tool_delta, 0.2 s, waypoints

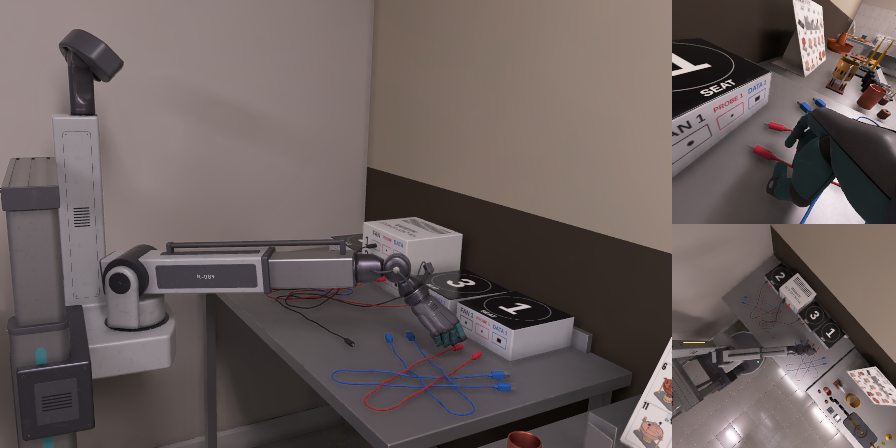R 302 657 1484, 28 91 30, 64 5 -77, 9, tips 17 28 104, 18 67 105, 7 36 87, -8 31 78, -18 33 70. Base. Camera 683, 1 24 97, 100 -3 0

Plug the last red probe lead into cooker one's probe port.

R509499516500500501499t500500500i500500499m500500500r500500500l500500500 B500500500
